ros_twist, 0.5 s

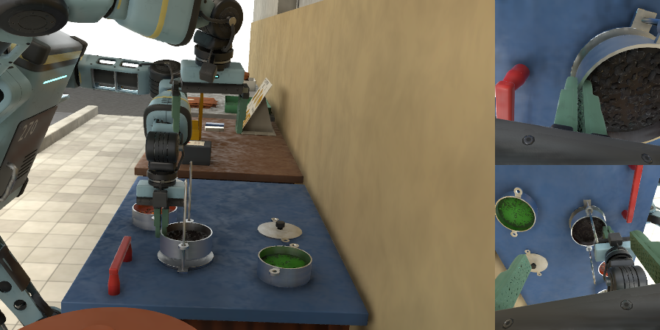R 514 -236 361, -3 23 -97, -99 -15 0, 110. L 412 -57 65, 0 0 -100, 100 0 0, 3. Base. Camera 527 -1202 540, 7 97 -25, 100 -5 6

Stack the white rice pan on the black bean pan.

right_twist: {linear: {x: 0.000, y: 0.000, z: 0.000}, angular: {x: 0.00, y: 0.00, z: 0.00}}
right_gripper: {position: 0.110}
left_twist: {linear: {x: 0.000, y: 0.001, z: -0.029}, angular: {x: 0.00, y: 0.02, z: 0.00}}
left_gripper: {position: 0.035}
cmd_vel: {linear: {x: 0.000, y: 0.000}, angular: {z: 0.000}}
